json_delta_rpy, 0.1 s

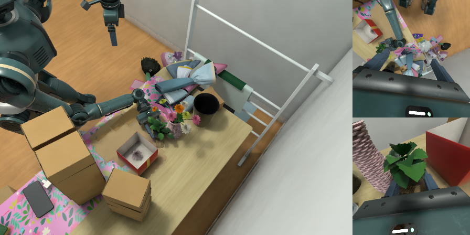R 578 -237 42, 44 -82 -35, -88 -48 1, 54. L 416 -4 463, 0 0 -100, 0 100 0, 110. Camera 521 -829 1197, 11 50 -86, 99 -9 8

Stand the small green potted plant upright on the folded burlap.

{"right": {"position": {"x": 0.3, "y": 0.5, "z": -2.8}, "grip": 0.45}}
